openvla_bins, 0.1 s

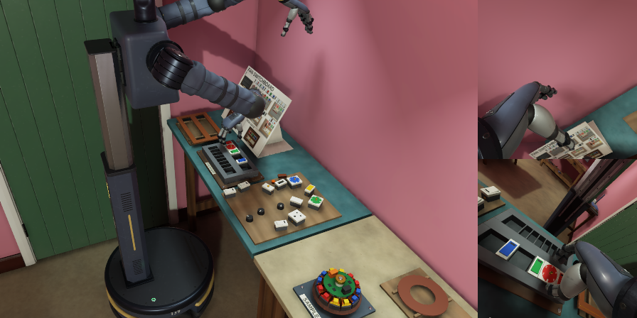R -34 -78 1814, -3 82 57, -91 22 -36, 50, tips 15 14 124, 24 80 125, 6 80 125, -10 40 66, -22 39 59. L 222 -485 1552, -3 82 57, -91 21 -35, 96, tips 15 12 123, 21 -106 124, 4 -106 125, -13 -107 122, -28 -104 102. Base. Camera 1853, 3 -82 -57

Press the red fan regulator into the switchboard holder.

127 128 128 128 128 128 134 128 128 128 128 128 128 128 128 128 128 128 128 128 128 128 128 128 128 128 128 128 255 128 128 128 128 128 128 128 128 128 128 128 128 128 128 128 128 128 128
